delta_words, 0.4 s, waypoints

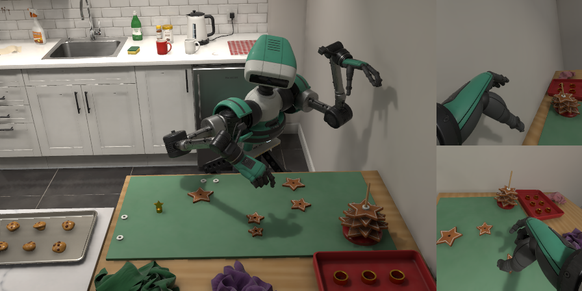R 125 937 1417, 26 91 33, 80 -1 -60, 48, tips 15 4 124, 15 90 124, 6 44 74, -10 40 66, -21 39 60. L 515 702 1674, 9 77 -63, -64 53 56, 96, tips 15 12 123, 21 -106 124, 4 -106 125, -12 -107 122, -28 -104 102. Base. Camera 1093, -1 49 87, 100 3 0

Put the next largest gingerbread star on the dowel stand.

R left 129 down 43 away 55 tipaway 1 ccw 22t500500500m500500499l500500500 L right 0t500500500 B500500500
